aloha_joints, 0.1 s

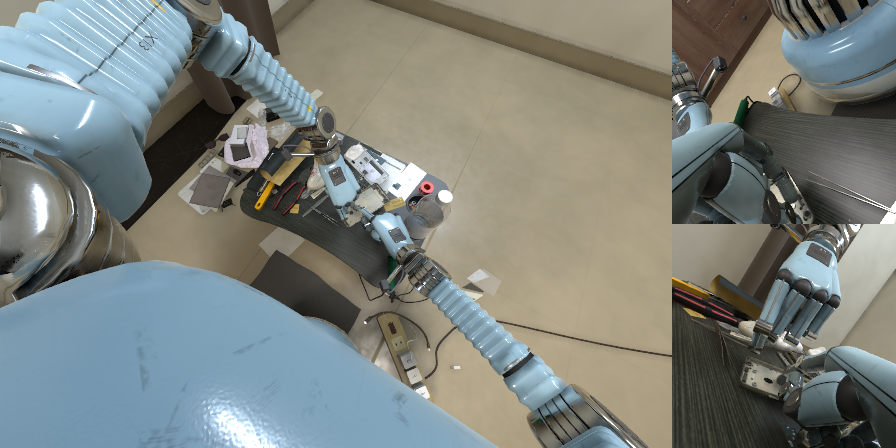R joints 49 39 -61 89 -2 -8 44, 534 64 272, 4 24 -97, 60 77 21, 0, tips 34 119 86, 32 167 127, 6 63 69, -9 58 62, -21 58 56. L joints 103 63 -120 85 -31 36 54, 536 176 315, 21 18 -96, 49 83 26, 0, tips 16 -75 126, 21 -105 128, 0 -69 81, -13 -63 72, -23 -60 63. Torso joints 14. Camera 276 28 925, 31 19 -93, 52 -86 0
[1.796, 1.100, -2.092, 1.492, -0.539, 0.624, 0.949, 0.00, 0.016, -0.075, 0.126, 0.021, -0.105, 0.128, 0.000, -0.069, 0.081, -0.013, -0.063, 0.072, -0.023, -0.060, 0.063, 0.857, 0.676, -1.064, 1.558, -0.034, -0.138, 0.776, 0.00, 0.034, 0.119, 0.086, 0.032, 0.167, 0.127, 0.006, 0.063, 0.069, -0.009, 0.058, 0.062, -0.021, 0.058, 0.056, 0.014]

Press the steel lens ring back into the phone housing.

[1.727, 1.224, -2.033, 1.581, -0.437, 0.534, 0.982, 0.00, 0.016, -0.074, 0.126, 0.020, -0.103, 0.128, 0.001, -0.070, 0.082, -0.012, -0.063, 0.072, -0.021, -0.060, 0.063, 0.894, 0.680, -1.114, 1.549, -0.005, -0.208, 0.784, 0.00, 0.034, 0.119, 0.086, 0.028, 0.149, 0.136, 0.006, 0.063, 0.069, -0.010, 0.058, 0.063, -0.020, 0.058, 0.056, 0.014]
